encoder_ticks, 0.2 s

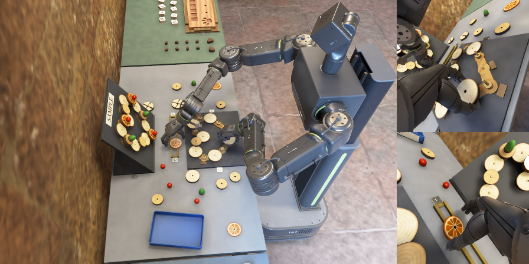R joints 73 17 -89 72 50 -52 46, 633 -7 35, 0 1 -100, 94 34 0, 74, tips 13 -4 105, 20 82 105, 5 82 105, -8 34 55, -18 33 50. L joints 80 32 -109 129 29 -69 83, 391 8 45, 0 0 -100, -87 50 0, 55, tips 13 -6 105, 20 -73 105, 6 -74 105, -8 -34 48, -18 -34 43. Torso joints 696. Base. Camera 598 868 1259, -5 -60 -80, -100 7 1
2877,2244,1031,2863,2613,1458,2577,74,13,-4,105,20,82,105,5,82,105,-8,34,55,-18,33,50,2957,2407,806,3517,2383,1262,2996,55,13,-6,105,20,-73,105,6,-74,105,-8,-34,48,-18,-34,43,696,0,0,2048

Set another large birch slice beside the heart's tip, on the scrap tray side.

2874,2243,1030,2860,2611,1462,2576,74,13,-4,105,20,82,105,5,83,105,-8,34,55,-18,33,50,2954,2407,804,3515,2378,1264,2997,40,13,-21,104,19,-65,105,5,-66,105,-8,-34,48,-18,-34,43,696,0,0,2048
